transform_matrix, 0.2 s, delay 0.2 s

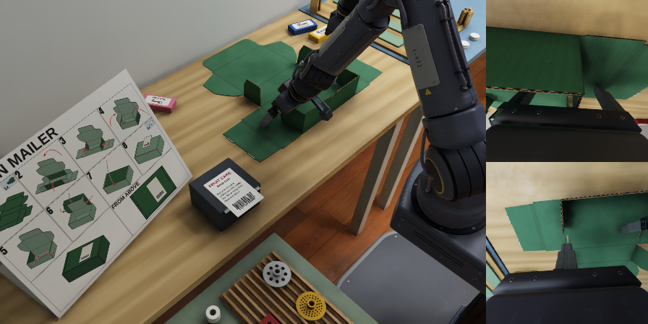R 542 -84 110, 9 0 -100, -1 100 0, 0. L 548 143 18, 49 0 -87, 0 100 0, 110. Base. Camera -31 830 808, 49 -46 -74, -69 -72 0
right matrix: -0.996 -0.005 0.093 0.542 -0.005 1.000 0.002 -0.084 -0.093 0.001 -0.996 0.110; gripper: 0.000
left matrix: -0.871 0.004 0.491 0.548 0.002 1.000 -0.003 0.143 -0.491 -0.001 -0.871 0.018; gripper: 0.110
base: 0.000 0.000 0.000

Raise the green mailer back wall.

right matrix: -0.972 -0.004 0.236 0.653 -0.003 1.000 0.003 -0.084 -0.236 0.002 -0.972 0.110
left matrix: -0.874 0.010 0.486 0.546 0.008 1.000 -0.005 0.144 -0.486 -0.001 -0.874 0.003
